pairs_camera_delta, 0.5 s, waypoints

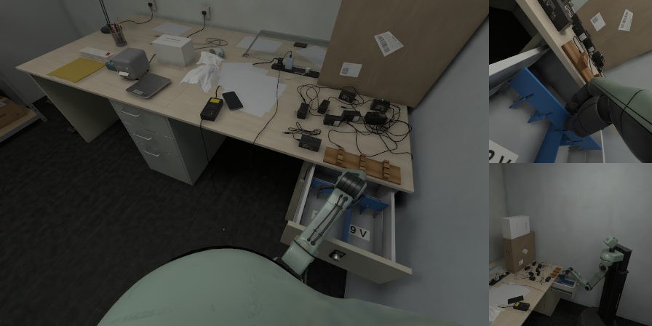R 429 119 845, 33 64 70, 43 -76 49, 0, tips 19 47 148, 31 63 150, 7 65 149, -13 52 67. Base. Head -18 52. Camera 858, 0 -62 -79

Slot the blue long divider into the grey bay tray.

position x=+0 y=+11 z=+14 thumb thumb_x=+3 thumb_y=+20 thumb_z=-8 index index_x=-3 index_y=-11 index_z=-4 middle middle_x=+0 middle_y=-8 middle_z=-4 ring ring_x=+0 ring_y=+0 ring_z=+0 | base forward=+0 left=+0 turn_left=+0.0
